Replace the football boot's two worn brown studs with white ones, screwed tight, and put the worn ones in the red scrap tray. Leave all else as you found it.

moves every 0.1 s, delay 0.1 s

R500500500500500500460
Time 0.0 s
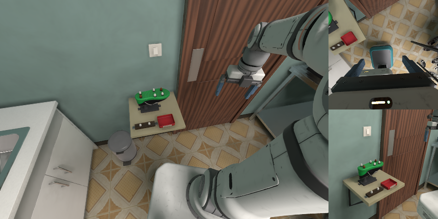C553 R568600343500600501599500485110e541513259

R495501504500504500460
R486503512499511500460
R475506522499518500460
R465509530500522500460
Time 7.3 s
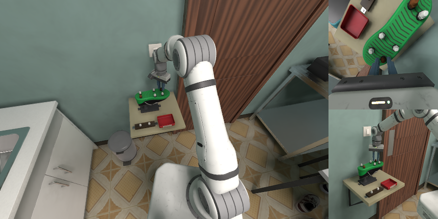C553 R490650406500600500416500554021e517548329

R500500499500533500500
R500500500500546500500
R500500500500553500500
R500501500500556500500
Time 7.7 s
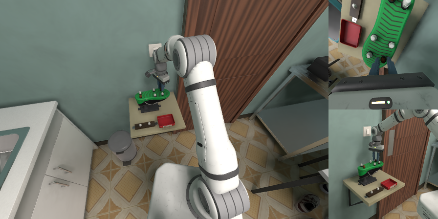C553 R490650406500600500445500583021e517548329

R500501500500556500500
R500500500500557500500
R500500499499557499500
R500500499499556499500
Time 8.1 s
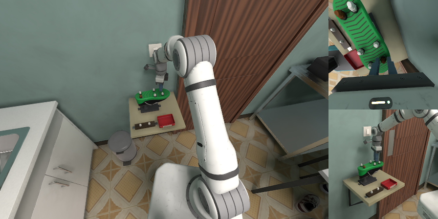C553 R490651406500600500524500597021e517548329

R500501500500556500500
R500500500501557500500
R500500500500557500500
R500500500500557500500
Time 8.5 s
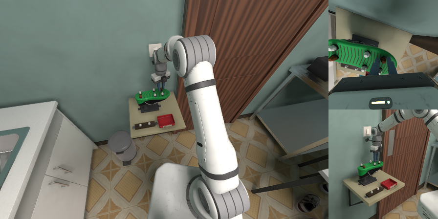C553 R490651406500600500588500548021e517548329

R500500500500557500500
R500499499500556499500
R500499499500556499500
R500500500500557500500
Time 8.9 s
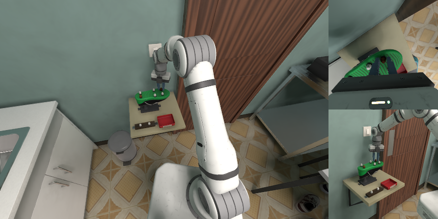C553 R490651406500600500594500467021e517548329

R500500500500557500500
R500500500500557500500
R500500500500555500500
R500500500500549500500
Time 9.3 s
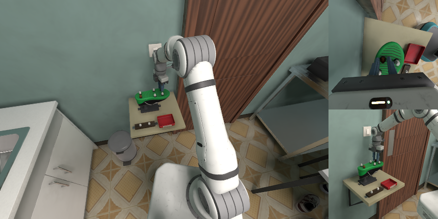C553 R490651406500600500539500408021e517548329

R500500500500540500500
R500500500500524500500
hold
hold
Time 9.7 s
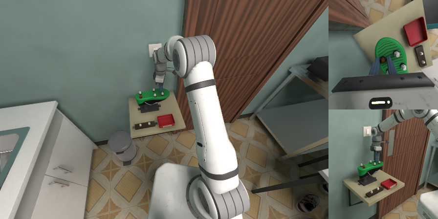C553 R490651406500600500482500402021e517548329

R500499500
hold
hold
R500500500500500500486
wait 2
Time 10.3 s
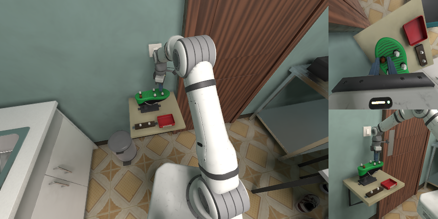C553 R490651406500600500481500402021e517548329

hold
hold
hold
R500500499500492500500
R500500499500476500500
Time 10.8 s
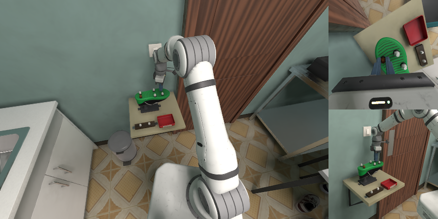C553 R490651406500600500481500402013e517548329

R500500499500461500500
R500500499500451500500
R500500499500445500500
R500500499500444500500
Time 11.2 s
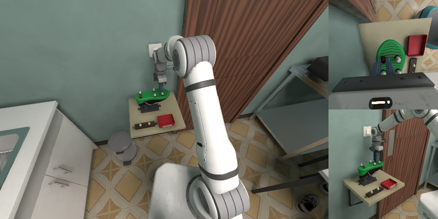C553 R490651406500600500532500405013e517548329

R500500499500444501500
R500500499500443501500
R500500499500443500500
R500500499500443500500
